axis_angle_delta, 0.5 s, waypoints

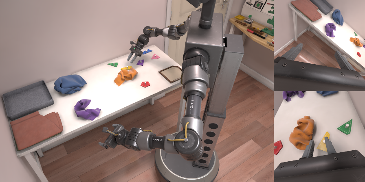R 594 -383 84, 44 59 -68, 81 -58 2, 36. L 467 488 228, 67 -42 -62, -36 -90 23, 110. Base. Camera 99 1169 1255, 20 -70 -68, -97 -25 -3

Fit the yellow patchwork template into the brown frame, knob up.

right position: 1.9 -0.3 -2.5; rotation: -0.42 0.62 0.66 3.3
left position: 0.0 0.0 0.0; rotation: -0.59 -0.60 -0.54 0.1
base: 0.0 0.0 0.0
